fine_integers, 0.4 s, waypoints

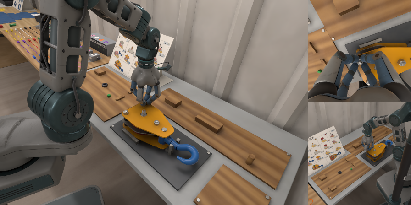R 508 91 93, 0 0 -100, -73 -69 -1, 16, tips 0 -15 155, 16 0 156, 0 20 157, -18 0 156. Base. Camera 252 -461 540, 38 70 -60, 90 -44 5
50765,9139,9328,-28818,12393,-35,1553,0,-1468,15490,1618,0,15611,0,1985,15704,-1831,0,15614,0,0,0

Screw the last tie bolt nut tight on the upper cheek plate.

50607,9053,9311,-30632,6731,27,2562,0,-1999,15499,2148,0,15619,0,2439,15703,-2361,0,15623,85,0,-9
